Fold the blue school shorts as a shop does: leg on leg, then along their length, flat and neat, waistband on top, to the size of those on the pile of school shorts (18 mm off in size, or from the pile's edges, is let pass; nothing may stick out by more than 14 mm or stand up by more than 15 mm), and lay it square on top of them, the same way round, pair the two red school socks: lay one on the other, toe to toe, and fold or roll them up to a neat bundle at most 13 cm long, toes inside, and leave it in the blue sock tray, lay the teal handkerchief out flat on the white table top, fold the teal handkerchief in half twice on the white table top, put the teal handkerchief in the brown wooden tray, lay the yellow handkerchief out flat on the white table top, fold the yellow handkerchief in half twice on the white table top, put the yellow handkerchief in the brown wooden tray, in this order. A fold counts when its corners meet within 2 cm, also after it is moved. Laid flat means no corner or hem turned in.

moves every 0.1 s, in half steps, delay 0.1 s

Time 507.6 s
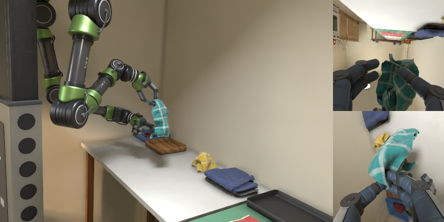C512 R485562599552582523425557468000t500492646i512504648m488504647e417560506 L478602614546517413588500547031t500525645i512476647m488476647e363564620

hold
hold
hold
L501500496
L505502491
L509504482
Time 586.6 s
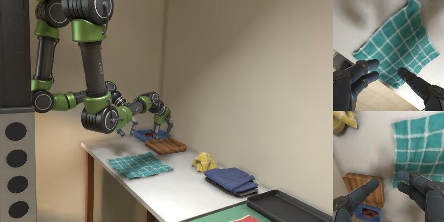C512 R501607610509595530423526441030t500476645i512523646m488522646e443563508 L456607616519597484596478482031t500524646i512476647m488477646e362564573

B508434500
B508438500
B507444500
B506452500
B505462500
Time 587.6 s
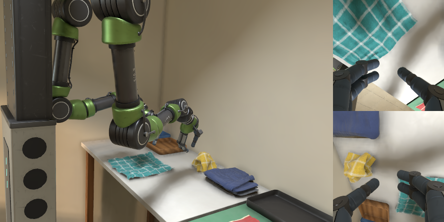C512 R529607578508595531423526441030t500476645i512523646m488522646e473563473 L483607583519597484596478482031t500524646i512476647m488477646e392564537

hold
hold
hold
hold
hold
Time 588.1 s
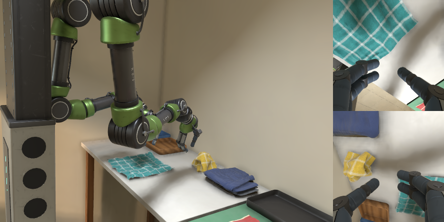C512 R529607578508595530423526441030t500476645i512523646m488522646e473563473 L483607584519597484596478482031t500524646i512476647m488477646e392564538

hold
R493504505498502500500 L496504515500494502500
R485508510494504501500 L497510533501486504500
R477516520490506503500 L497516557503474508500
R470522527488508504500 L495522576503466510500
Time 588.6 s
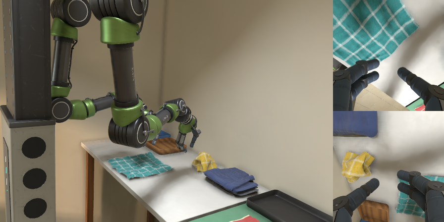C512 R528608579508596528422524442030t500476645i512523646m488522646e473563474 L483608587519597485597479486031t500524646i512476647m488477646e393564538

R464526532487508506500 L493526588504460512500
R463528534487508506500 L492528592504460512500
R463526534487508506500 L494526594504460512500
R465526534487510506500 L494526592504460512500
R464526532485510506500 L494526592504458514500
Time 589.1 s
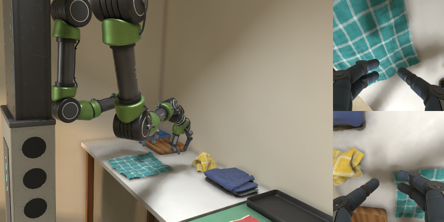C512 R520614586506598518418515445030t500476645i512523646m488522646e475561483 L482614606514599491598488514031t500524646i512476647m488477646e399565543

R464526532485510506500 L494526592506458513500
R464526532484510504500 L494526592506458513500
R462526532486508504500 L494526592506460511500
R464526532486508504500 L494526592504460512500
R464526532487508506500 L493526590504460512500
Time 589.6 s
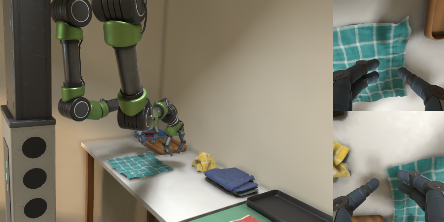C512 R513620593503600507414506449030t500476645i512523646m488522646e475556496 L480620627506600497590496543031t500524646i512476647m488477646e406565552

R470522527489508506500 L495522576503466510500
R477516520490506503500 L497516557505474507500
R487508510 L499508533505484505500
hold
hold
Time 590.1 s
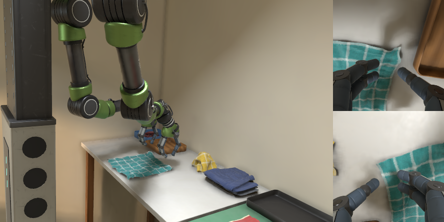C512 R508624598500600499412500453030t500476645i512523646m488522646e475550507 L480625641500600500579500561031t500524646i512476647m488477646e413564561

hold
R499500496
hold
hold
R499498496
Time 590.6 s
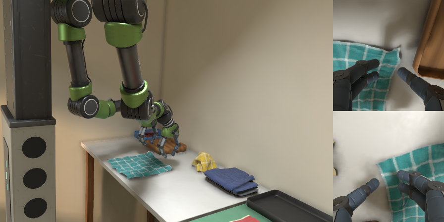C512 R508625598500600500412500453030t500476645i512523646m488522646e475550507 L480625641500600500579500561031t500524646i512476647m488477646e413564561

hold
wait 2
R499508496 L498506498
R499516496 L498516498
R499530496 L500530500
R499538496 L500538500
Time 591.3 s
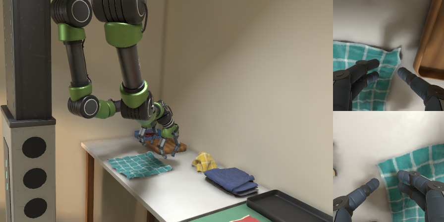C512 R508626598500600499412500453030t500476645i512523646m488522646e475550507 L479626641500600500579500561031t500524646i512476647m488477646e413564561

R499546494 L500544500
R501546494 L500546500
R501546496 L500546500
R499546496 L500546498
R500540498 L500538498
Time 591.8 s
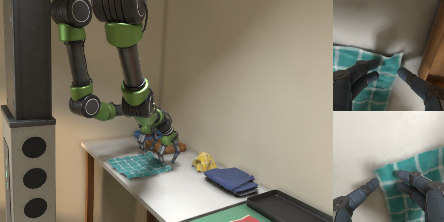C512 R508635597500600499412500453030t500476645i512523646m488522646e476548510 L480635642500600500579500561031t500524646i512476647m488477646e414563563

R498530498 L500530498
R500516498 L500516498
hold
hold
hold
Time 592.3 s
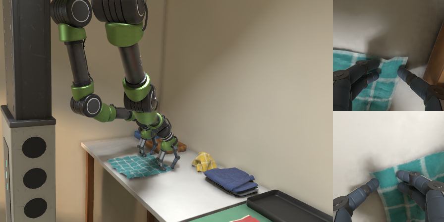C512 R508641597501600500412500453030t500476645i512522646m488522646e477544515 L480641642500600501579500561030t500524645i512477646m488477646e415563564

Rm500501501
Rt500504500i500498501m500497501 Lt500496500i500504500m500503500
Ri500497501 Lt500495500m500504500
Rt500504500i500496500m500496500 Li500504500m500504500
Rt500504500i500495500m500495500 Lt500496500i500504500m500504500
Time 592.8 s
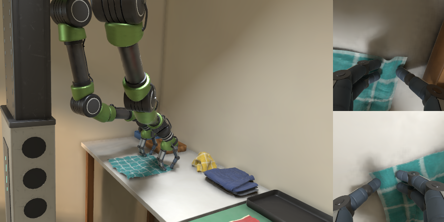C512 R508641598500600500412500453024t500479645i512520646m488520646e477544515 L480641642500600501579499561023t500520645i512480646m488480646e415563564

Rt500504500i500496500 Lt500496500i500504500m500504500
Rt500504500i500496500m500496500 Lt500496500i500504500m500504500
Rt500504500i500496500m500496500 Lt500496500i500504500m500504500
Rt500504500m500496500 Lt500496501i500504501m500504501
Rt500504501i500497501m500496501 Lt500497501m500504501
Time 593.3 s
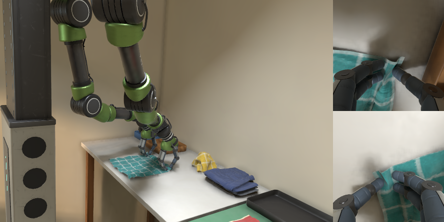C512 R508641598500600500412500453013t500484645i512514646m488514646e477544515 L480641642500600501579499561012t500514645i512486646m488486646e415563564

Rt500504501i500497501m500496501 Lt500496500i500504500m500504500
Rt500505500i500496500m500496500 Lt500495500i500505500m500505500
Rt500506500i500495500m500495500 Lt500495500i500505500m500505500
Rt500506500i500495500m500495500 Lt500496500i500505500m500505500
Rt500506500i500495500m500495500 Lt500501500i500505500m500506500
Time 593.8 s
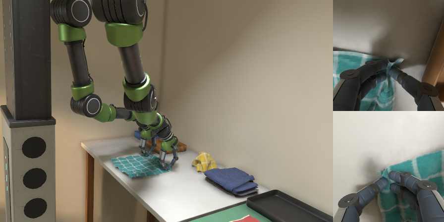C512 R508641598501600500412501453000t500491646i512509647m488508647e477544515 L480641642500600501579499561001t500509646i512490647m488491647e415563564

Rt500507500i500495500m500494500 Lt500501500i500506500m500506500
Rt500503499i500494500m500493499 Li500506500m500506500
Ri500493499m500497499 Li500506499m500506499
Rt500510496i500493497m500492497 Lt500493497i500505497m500505497
Rt500520491i500488494m500486494 Lt500483492i500512493m500512493
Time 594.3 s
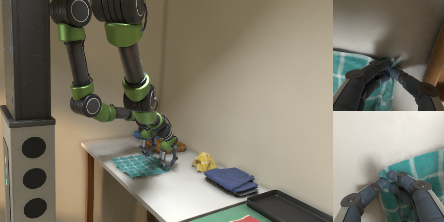C512 R508641598501600500412501453000t500490647i512505648m488506648e477544515 L480641642500600501579499561000t500511646i512495647m488497647e415563564

Rt500527485i500482490m500480490 Lt500475486i500518489m500518489
Rt500528484i500480489m500479489 Lt500474485i500520489m500520489
Li500519490
Ri500481490 Lt500476486
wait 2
R499496494502500498500 L497496494500500498500
R497488492503500495500 L495486495501500496500
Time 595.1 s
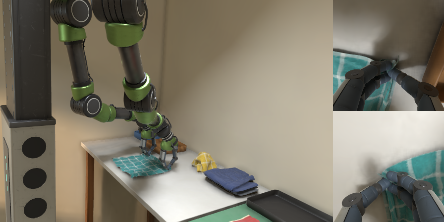C512 R508641598500600500412500453000t500494646i512505647m488504647e477544515 L480641642500600501579499561000t500508644i512497646m488498646e415563564

R495476491505500491500 L493474493505500493500
R490466489506500489500 L491464491509500491500
R488466488510498484500 L488464490514502486500
R488470488513496478500 L486470488515504480500
R486474486514496476500 L486474488517504477500
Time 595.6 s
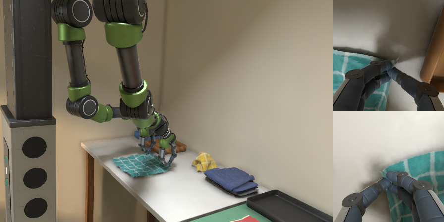C512 R507636597507600504412508453000t500494646i512505647m488504647e474550507 L479636641506600505579493561000t500507644i512497646m488498646e411564559

R486472486514496474500 L486474486518504475500
R483472484514494474500 L483474484518504475500
R483472482514494474500 L481472483519504477500
R483476482513494478500 L483474484515502480500
R488480486512496484500 L488480488512502484500
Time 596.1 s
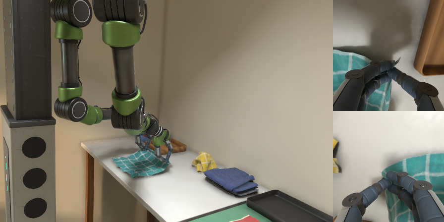C512 R504631594525596514418529451000t500494646i512505647m488504647e468557495 L476631638524596517578471556000t500507644i512497646m488498646e403565548

R493488491507498491500 L493488491
L495494497503500495500
hold
hold
hold
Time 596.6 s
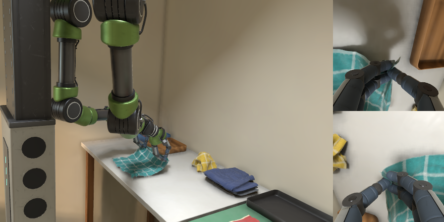C512 R502628593532593519421537452000t500495646i512505647m488504647e467559491 L474628637531593521575462554000t500507644i512497646m488498646e401565543

hold
L499498496
hold
L499498496
L499498496
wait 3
B494500500
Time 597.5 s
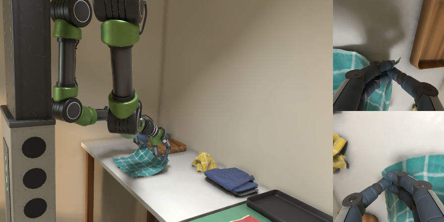C512 R502628593532593519421537452000t500495646i512505647m488504647e467559491 L474628637531593521575462554000t500507644i512497646m488498646e400565543

B480500500
B464500500
B453500500
R488490490502500498500 B449500501
B454501501
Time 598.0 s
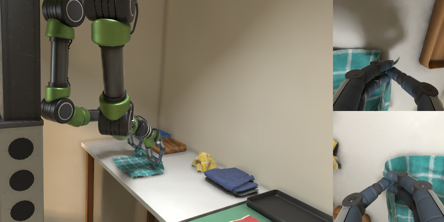C512 R493628587531593519421537452000t500495646i512505647m488504647e456559483 L465628630531593521576463554000t500507644i512497646m488498646e390565535

B466501500
B485500500
R513508508
hold
hold
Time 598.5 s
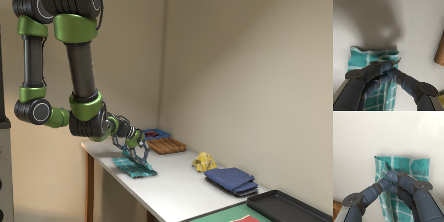C512 R479627578532592520421538452000t500495646i512505647m488504647e444559476 L451628622531592522575462554000t500507644i512497646m488498646e378565528

hold
hold
hold
hold
hold
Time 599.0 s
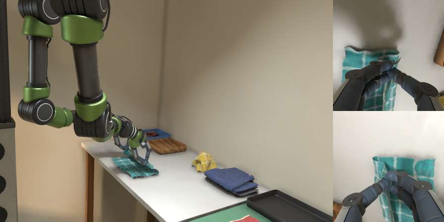C512 R480628578532593520421538452000t500495646i512505647m488504647e445559476 L452628622531593522575462554000t500507644i512497646m488498646e378565528

hold
hold
hold
hold
hold
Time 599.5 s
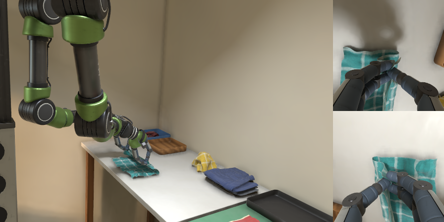C512 R480628579532593519421537452000t500495646i512505647m488504647e445559476 L452628623531593521575463554000t500507644i512497646m488498646e378565528

R499500496503498495500 L499500496503502495500
R499504496505496493500 L499504496505502491500
R497508492510494486500 L497508492510504486500
R494508489513492482500 L494508489511506482500
R492510485515490480500 L492510487515506480500
